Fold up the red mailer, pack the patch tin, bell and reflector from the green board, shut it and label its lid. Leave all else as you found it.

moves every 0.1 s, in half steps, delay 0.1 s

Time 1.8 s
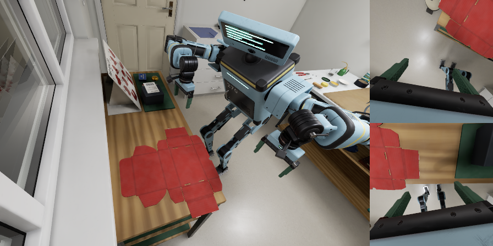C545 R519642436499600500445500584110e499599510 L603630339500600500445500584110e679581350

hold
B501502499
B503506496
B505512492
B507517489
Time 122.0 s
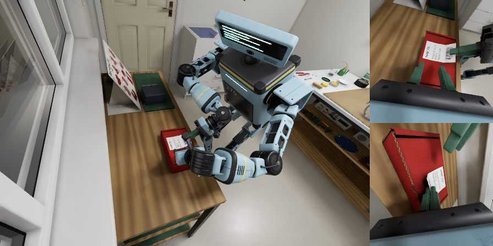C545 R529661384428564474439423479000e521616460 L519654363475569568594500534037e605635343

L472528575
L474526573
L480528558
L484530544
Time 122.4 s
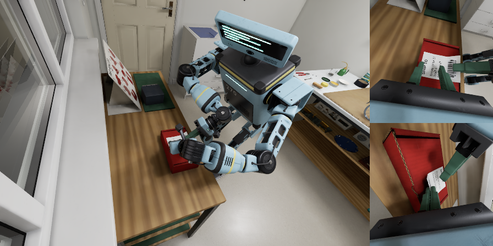C545 R529661384428564474439423479000e521616460 L514660380476569568594500534037e602639347

L490530524
L497528509499500498500
L500518500
hold
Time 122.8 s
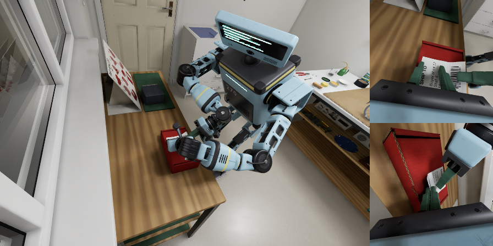C545 R529661385428564474439424479000e521617460 L512664384475569568594500534037e600642350

hold
R500500500502500501513
hold
hold
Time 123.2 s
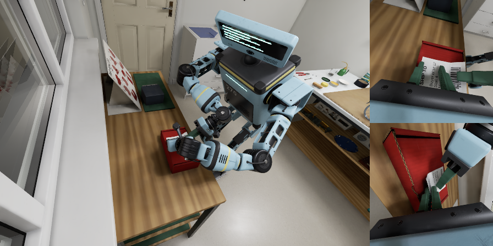C545 R529661385428564474439423478013e521617460 L512665384475569568594501534037e600643350

hold
R507498502
R518498505e505494494
R526498509e508494491
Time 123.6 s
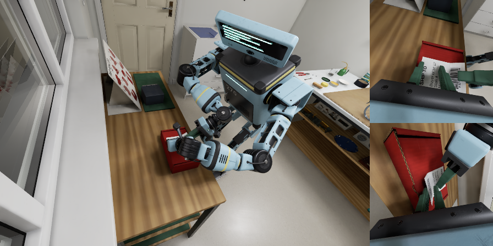C545 R530660385428564474440423478013e521617460 L512665384475569568594501534037e601643350

R529498512
R526484524500500500509e498482501
R520464540e488450508
R514448552500500500516e482426516
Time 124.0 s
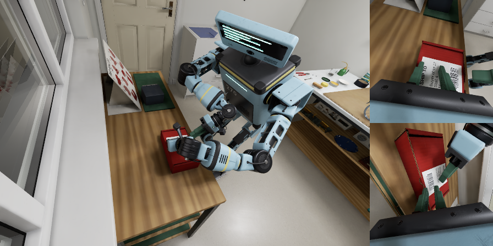C545 R536656391428564474440423478022e521611459 L512665384474569568594501534037e601643350

R511442557e485416519
R509442558499502498509e486416523
R509442558e492414528 L501516498499500496500
R507454544502500499500e498432521
